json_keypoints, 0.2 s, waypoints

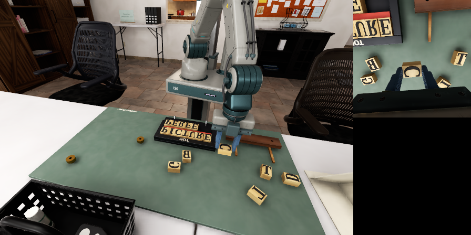R 519 266 105, 1 0 -100, -18 98 0, 41. Base. Camera 927 263 476, -75 -32 -57, -40 92 1
{"arm": {"points": [518.0, 266.4, 225.0, 524.6, 236.1, 105.1, 513.8, 296.0, 104.8]}, "base": [0.0, 0.0, 0.000]}

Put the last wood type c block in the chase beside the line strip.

{"arm": {"points": [480.9, 235.9, 224.1, 487.0, 226.3, 104.1, 474.8, 244.0, 104.0]}}
